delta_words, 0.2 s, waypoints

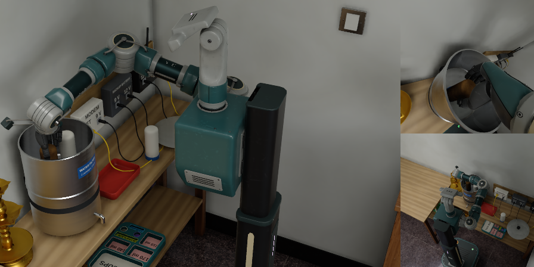R -441 1049 1431, 0 100 0, -27 0 96, 55, tips 15 12 125, 21 81 126, 4 81 126, -13 82 122, -27 84 110. Base. Camera 1331, 1 56 83, 100 -1 0

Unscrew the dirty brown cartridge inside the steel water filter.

R right 1 down 1 away 1 cw 28 close 1t500500500i500500500m500501500r500500500l500499500 B500500500
